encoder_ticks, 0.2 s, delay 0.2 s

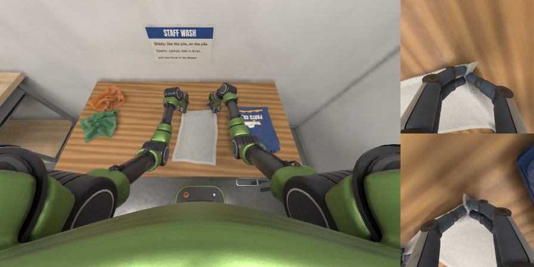R joints -6 31 62 33 -70 123, 690 -97 876, -1 0 -100, -53 -85 0, 0, tips 0 -9 143, 12 7 144, -12 10 145. L joints -7 27 70 18 -60 151, 689 113 876, 0 0 -100, 84 -54 0, 0, tips 0 6 141, 12 -8 145, -12 -8 145. Torso joints 678. Base. Head 0 63. Camera 103 1 1663, 45 0 -89, 0 -100 0
1976,2403,2759,2419,1256,3452,0,0,-9,143,12,7,144,-12,10,145,1963,2354,2840,2253,1364,3766,0,0,6,141,12,-8,145,-12,-8,145,678,0,0,2048,2047,2765

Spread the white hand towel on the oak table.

1976,2408,2748,2420,1260,3448,0,0,9,133,12,-6,138,-12,-6,138,1964,2359,2829,2251,1368,3772,0,0,-9,133,12,5,138,-12,5,138,678,0,0,2048,2047,2765
